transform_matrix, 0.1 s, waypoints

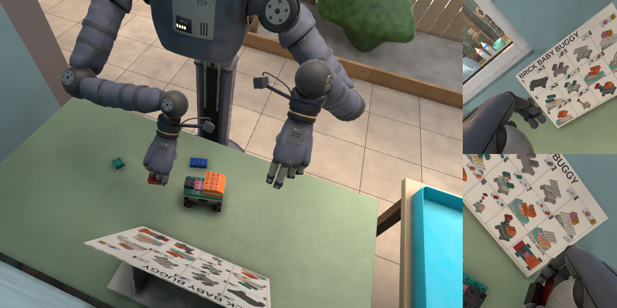R 461 35 165, 2 -14 -99, 99 12 0, 15, tips 15 24 124, 16 64 125, 7 44 63, -10 43 56, -22 42 51. L 447 330 334, 0 0 -100, -100 0 0, 44, tips 15 -17 124, 23 -76 125, 6 -76 125, -10 -40 66, -22 -39 60. Base. Camera 831 290 883, -58 -11 -81, -29 96 8
right matrix: -0.115 0.993 0.021 0.461 0.984 0.116 -0.138 0.035 -0.139 0.004 -0.990 0.165; gripper: 0.015; thumb: 0.015 0.024 0.124; index: 0.016 0.064 0.125; middle: 0.007 0.044 0.063; ring: -0.010 0.043 0.056; little: -0.022 0.042 0.051
left matrix: 0.003 -1.000 -0.003 0.447 -1.000 -0.003 0.002 0.330 -0.002 0.003 -1.000 0.334; gripper: 0.044; thumb: 0.015 -0.017 0.124; index: 0.023 -0.076 0.125; middle: 0.006 -0.076 0.125; ring: -0.010 -0.040 0.066; little: -0.022 -0.039 0.060
base: 0.000 0.000 0.000

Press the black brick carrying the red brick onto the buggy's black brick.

right matrix: -0.120 0.993 0.018 0.420 0.983 0.121 -0.139 0.081 -0.140 0.001 -0.990 0.149; gripper: 0.001; thumb: 0.017 0.052 0.115; index: 0.020 0.038 0.114
left matrix: 0.004 -1.000 0.003 0.447 -1.000 -0.004 0.002 0.329 -0.002 -0.003 -1.000 0.334; little: -0.021 -0.039 0.059
